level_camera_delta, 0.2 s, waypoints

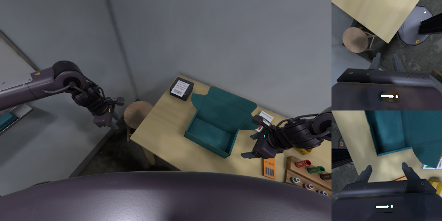R 344 553 171, -12 98 14, 63 -3 78, 88. L -224 553 277, 16 99 0, 0 0 -100, 34. Base. Head 0 58. Camera 1525, 0 85 53, 100 0 0

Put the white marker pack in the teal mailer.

R526500490501518501500 L500500500 B500500500
